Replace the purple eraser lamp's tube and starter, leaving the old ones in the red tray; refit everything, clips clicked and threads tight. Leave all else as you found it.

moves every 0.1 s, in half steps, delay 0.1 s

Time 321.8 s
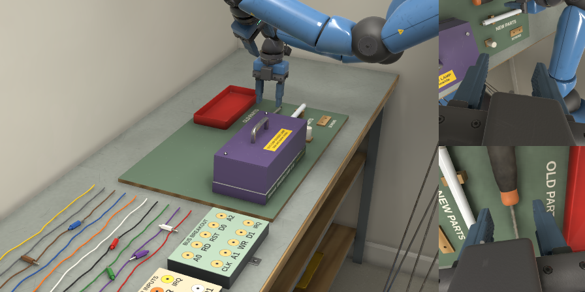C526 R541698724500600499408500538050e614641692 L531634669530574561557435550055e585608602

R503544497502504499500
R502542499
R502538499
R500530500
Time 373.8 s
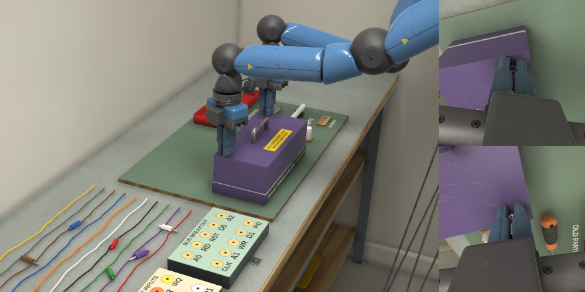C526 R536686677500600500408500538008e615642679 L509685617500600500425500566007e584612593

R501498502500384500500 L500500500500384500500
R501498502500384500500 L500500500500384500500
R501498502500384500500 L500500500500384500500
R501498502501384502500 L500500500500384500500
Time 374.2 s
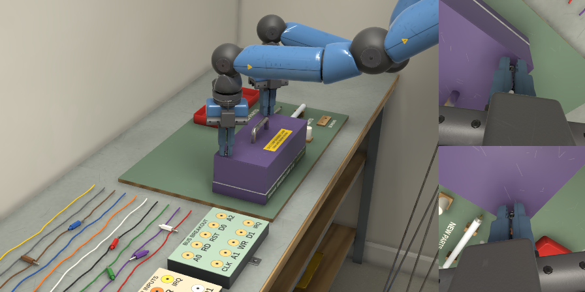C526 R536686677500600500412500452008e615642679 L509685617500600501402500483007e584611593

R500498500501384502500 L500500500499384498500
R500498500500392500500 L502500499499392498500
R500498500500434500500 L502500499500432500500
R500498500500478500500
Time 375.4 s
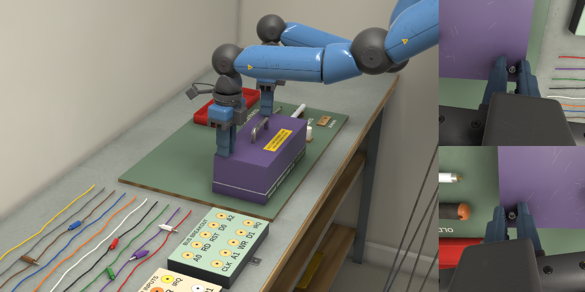C526 R536686677500600500479500402016e615642679 L509686617500600501449501414015e584612593

R501500502500508500500 L500498500500508500500
R501500502500550500500 L500498500500550500500
R500500500500594500500 L502500499500594500500
R502500499500612500500 L502500499498612501500
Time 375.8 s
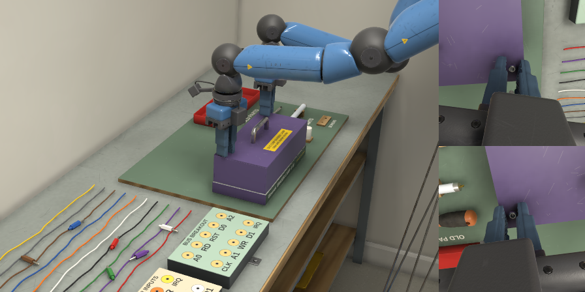C526 R536686677500600500454500411016e615642679 L509685617500600501428501431015e584611593

R502500499500616500500 L500500500500616500500
R500500500500616500500 L500498500500616500500
R500500500500616500500 L500498500500616500500
R500500500500616500500 L500500500500616500500
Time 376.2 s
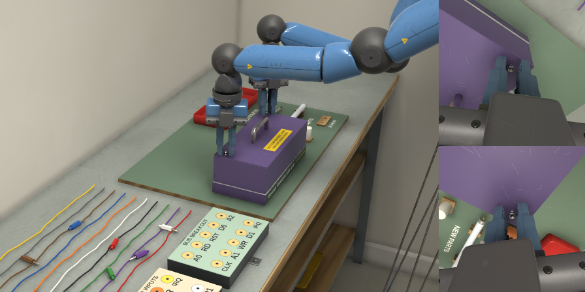C526 R536686677500600500402500480016e615642679 L509685617500600500401500512015e584611593

R503500500500616500500 L500500500500616500500
R503500500500616500500 L502500499500616500500
R500500500500616500500 L500500500500616500500
R500500500500616500500 L500498500500616500500
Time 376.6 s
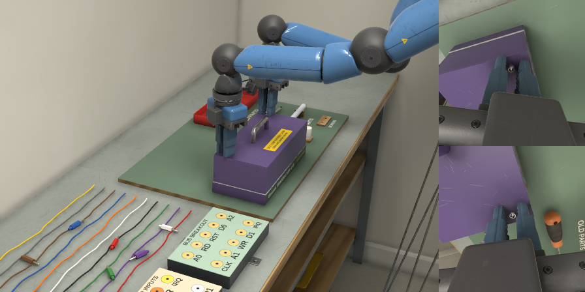C526 R536686677500600500423500564016e615642679 L509686617500600500448500585015e584611593

R500498500500616500500 L500498500500616500500
R500498500500616500500 L503500500502616499500
R500500500500616500500 L501500502502616499500
R502500499500616500500 L500500500500616500500
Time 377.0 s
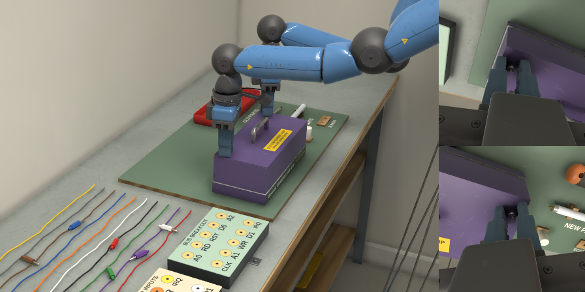C526 R536686677500600500501500600016e615642679 L509686617500600500533500594015e584611593

R502500499500616500500 L500500500500616500500
R501500502498616501500 L500500500500616500500
R501500502498616501500 L500498500501616502500
R500500500500616500500 L500498500501616502500
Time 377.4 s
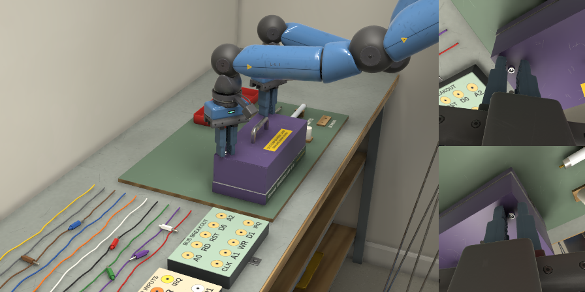C526 R537686677500600500579500562016e615642679 L509686617500600500594500533015e583611593

R500500500500616500500 L502500499500616500500
R500500500500616500500 L500500500500616500500
R500500500500618500500 L500500500500616500500
R500500500500618500500 L500500500500616500500
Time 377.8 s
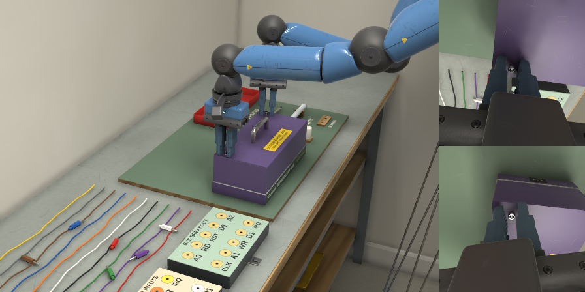C526 R536686677500600500597500477016e615642679 L509686617500600500585500448015e584611593

R501500502500616500500 L501498502501616502500
R501500502500616500500 L501498502501616502500
R501500502500608500500 L500500500500608500500
R500500500500566500500 L500500500500568500500
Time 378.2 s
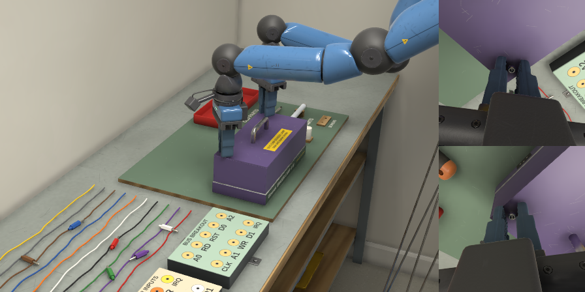C526 R536686677500600500544500410016e615642679 L509686617500600500514500401015e584612593

R500500500500524500500
hold
hold
L500500500500500500500
hold
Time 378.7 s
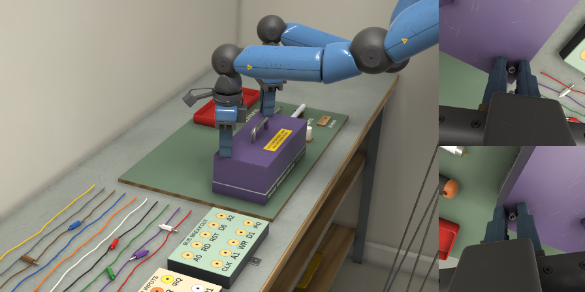C526 R536686677500600500525500403016e615642679 L509686617500600500494500400015e584611593

L500498500
R503500500
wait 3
R500500500500500500484 L500500500500500500484
hold
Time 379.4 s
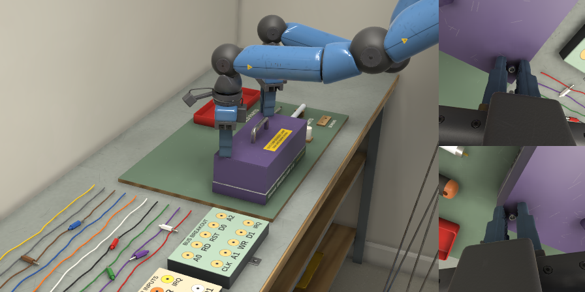C526 R537686677500600500525500403016e615642679 L509686617500600500494500400015e584611593

hold
hold
hold
hold
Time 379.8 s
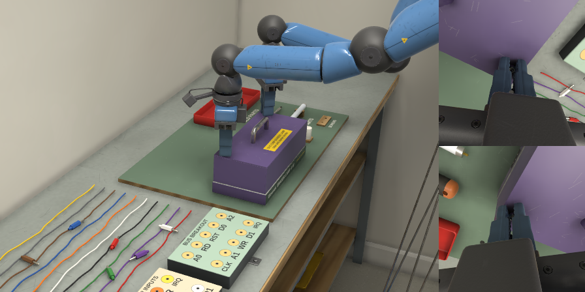C526 R537686677500600500525500403008e615642679 L509686617500600500494500400007e584611593

R500500500500474500500 L501498502500474500500
R500500500500430500500 L501498502500426500500
R500500500500402500500 L501498502500394500500
R500500500500394500500 L501498502500384500500
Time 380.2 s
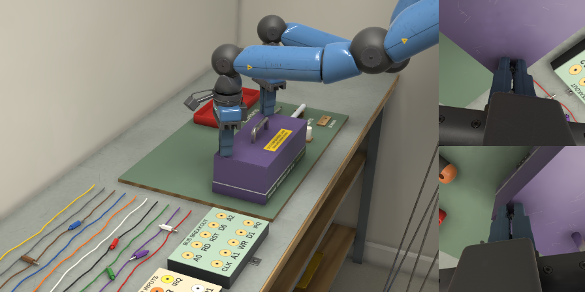C526 R537686677500600500557500418008e615642679 L509686617500600500531500405007e584611593

R502500499500392500500 L501498502500384500500
R502500499500392500500 L501498502500384500500
R502500499500392500500 L501498502500384500500
R503500497500392500500 L501498502500384500500
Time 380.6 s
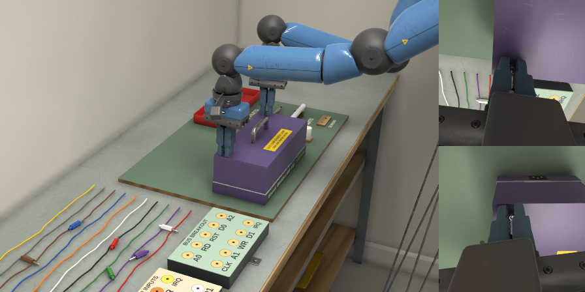C526 R536686677500600500599500486008e615642679 L509686616500600500593500464007e584612593

R503500497500392500500 L501498502500384500500
R503500497499392498500 L501498502500382500500
R504500499500392497500 L501498502500382500500
R504500499502392499500 L500498500500384500500
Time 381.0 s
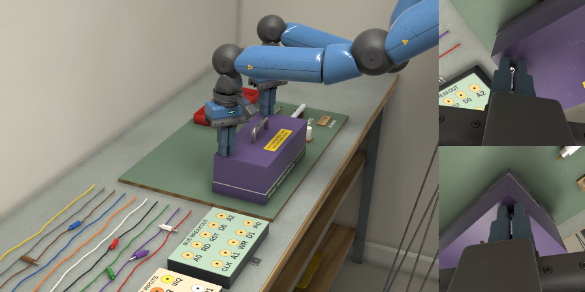C526 R536686677499600500577500564008e615642679 L509686616500600500586500550007e584612593

R504500499502390499500 L500498500502384499500
R504500499500392497500 L500498500500384500500
R506500500500392497500 L500498500500384500500
R506500500502392499500 L500498500500384500500
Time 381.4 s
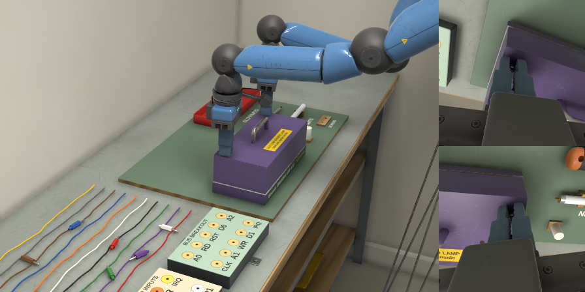C526 R536686677499600500505500600008e615642679 L509686617500600500515500599007e584611593

R506500500502392499500 L500498500500384500500
R506500500502392499500 L500498500498384501500
R504500502500392497500 L500498500498382501500
R504500502500392497500 L500498500500382500500
